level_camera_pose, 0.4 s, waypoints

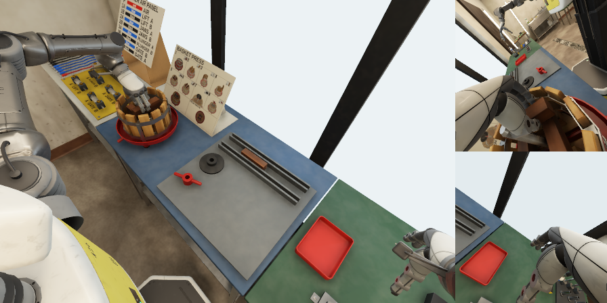R 377 477 112, 0 100 0, 71 0 70, 104, tips 9 -10 133, 25 112 135, 7 113 135, -11 113 131. L -348 612 743, 11 99 1, -78 8 63, 24, tips 15 -29 134, 26 -69 135, 7 -70 135, -11 -46 60. Base. Camera 782, 3 77 64, 100 -3 0
R594619278500600500571500570104t500500500i500500500m500500500r500500500 L413653436511599501422508563024t500500500i500500500m500500500r500500500 B500500500

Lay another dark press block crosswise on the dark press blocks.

L413653436511599501422508563026t500501500i500499500m500499500
